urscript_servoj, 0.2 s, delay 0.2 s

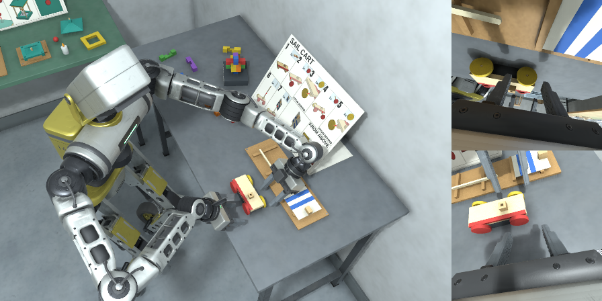R joints 78 40 -95 120 -134 51 47, 447 -16 52, 47 49 -73, 72 -69 0, 56. L joints 76 11 -67 35 -79 104 71, 523 84 50, -43 -44 -79, 72 -70 0, 56. Torso joints 336. Base. Camera 614 -569 1186, -20 55 -81, 94 35 0
servoj([1.3688, 0.6966, -1.6534, 2.0945, -2.3389, 0.8879, 0.8283]) # right
rq_move(126) # right
servoj([1.3196, 0.1978, -1.1651, 0.6182, -1.3762, 1.8141, 1.2460]) # left
rq_move(125) # left
set_torso([0.336])
set_base([0.000, 0.000, 0.0000])

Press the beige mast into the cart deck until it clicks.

servoj([1.3932, 0.7511, -1.6396, 2.0987, -2.3096, 0.8466, 0.7993]) # right
rq_move(102) # right
servoj([1.3509, 0.3197, -1.1626, 0.8427, -1.4015, 1.8128, 1.1964]) # left
rq_move(132) # left
set_torso([0.334])
set_base([0.000, 0.000, 0.0004])
